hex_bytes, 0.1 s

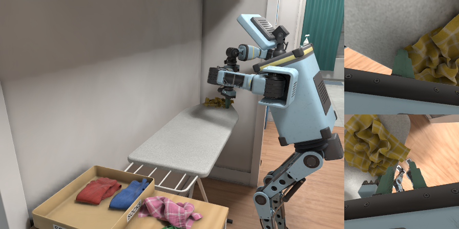R 420 434 1972, 1 100 -1, 85 0 53, 33. L 374 573 1824, -1 100 3, -40 -4 91, 0. Base. Camera 1466, 0 33 95, 100 1 0

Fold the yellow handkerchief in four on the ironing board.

800800800800800800B248018008007F67E8803E8B800800800
